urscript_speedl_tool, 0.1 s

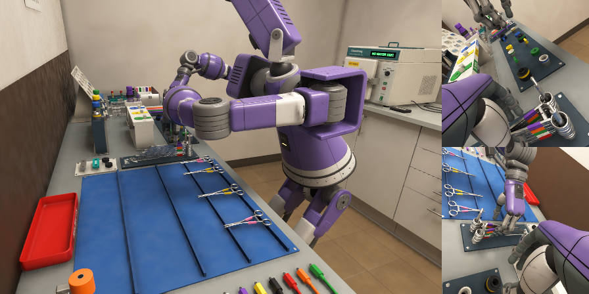R -170 296 1230, 0 100 0, -38 0 -92, 28, tips 15 25 125, 24 68 125, 6 68 125, -10 40 66. L -176 394 1037, 1 100 1, 41 1 -91, 31, tips 15 -24 124, 24 -70 126, 6 -70 125, -10 -40 66. Base. Camera 462, 1 37 93, 100 -3 0

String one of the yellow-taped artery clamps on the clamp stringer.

speedl(in_tool([0.000, 0.000, 0.000, 0.00, 0.00, 0.00]), a=5) # right
rq_move(180) # right
set_thumb([0.000, 0.000, 0.000]) # right
set_index([0.000, 0.000, 0.000]) # right
set_middle([0.000, 0.000, 0.000]) # right
set_ring([0.000, 0.000, 0.000]) # right
speedl(in_tool([0.062, 0.203, 0.013, 0.00, 0.00, 0.05]), a=5) # left
rq_move(171) # left
set_thumb([0.000, 0.000, 0.000]) # left
set_index([0.000, 0.000, 0.000]) # left
set_middle([0.000, 0.000, 0.000]) # left
set_ring([0.000, 0.000, 0.000]) # left
set_base([0.000, 0.000, 0.00])
